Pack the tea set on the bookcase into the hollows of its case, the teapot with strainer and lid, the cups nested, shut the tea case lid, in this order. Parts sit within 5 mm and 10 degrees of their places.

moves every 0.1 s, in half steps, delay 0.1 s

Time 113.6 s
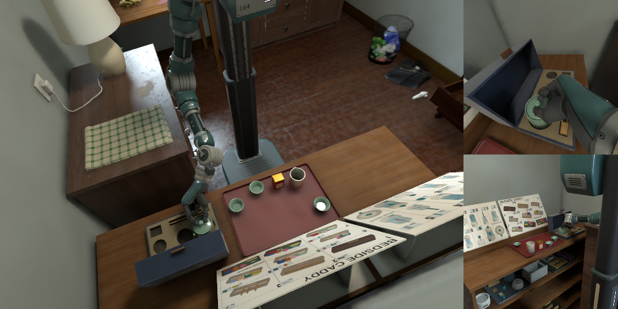C554 R450702332525571434406500465005t516533625i516562625m507543568r490541561l479540555e433647448

R510490516500496500500t500492500i500508500m500500502r500500502l500500501
R516490535502490501500t499487500i499512500l500499502
R531492560502484501500t499483500i499516500m500500502r500500503l500499503
R543498576500480500500t500482500i500517500m500500504e472492558
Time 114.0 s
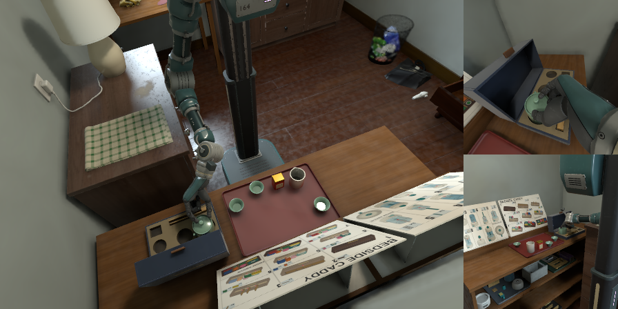C554 R453700338529571436409500460024t515520625i515575626m507543570r490541563l479539557e431647453

R561502581500476500500i500511500r500500502l500500502e476490555
R574504572502472501500r500500502
R583508549503472499500
R582516529503474499500
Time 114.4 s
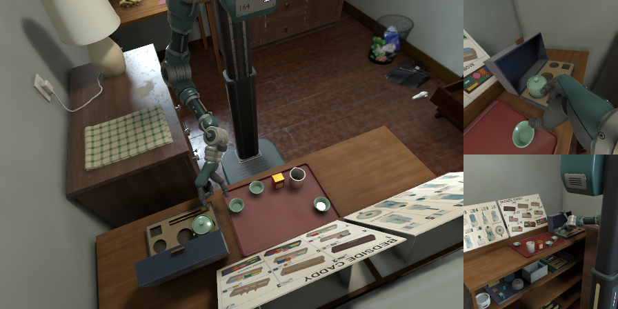C554 R467701352539572443417501444042t515508625i515586626m507543574r490541565l478539559e428645463

R563526513500480500500
R535532506500486500500e505504489
R512522503
R501508503
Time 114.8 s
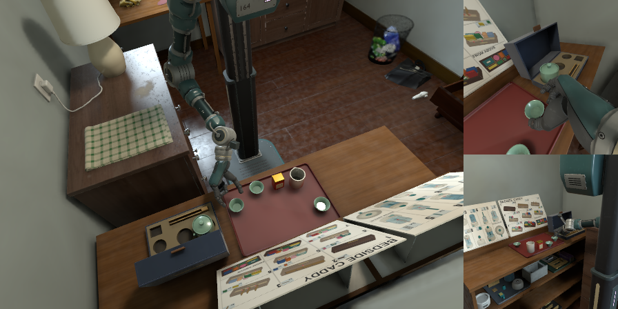C554 R476707354545572447424501436043t515507625i515586626m507543574r490541565l478539559e430646462

hold
hold
R508514493
R514528485
